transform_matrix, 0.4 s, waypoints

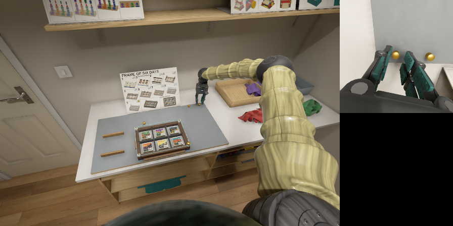R 853 -611 909, 0 0 -100, 43 90 0, 29. Base. Head -24 44. Camera 125 -35 1651, 66 -29 -70, -41 -91 0
matrix: -0.901 0.434 0.002 0.853 0.434 0.901 0.002 -0.611 -0.001 0.003 -1.000 0.909; gripper: 0.029
base: 0.000 0.000 0.000
head: -0.418 0.771

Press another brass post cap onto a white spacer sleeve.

matrix: -0.905 0.426 0.005 0.851 0.426 0.905 -0.002 -0.611 -0.005 0.000 -1.000 0.887; gripper: 0.028
head: -0.416 0.771
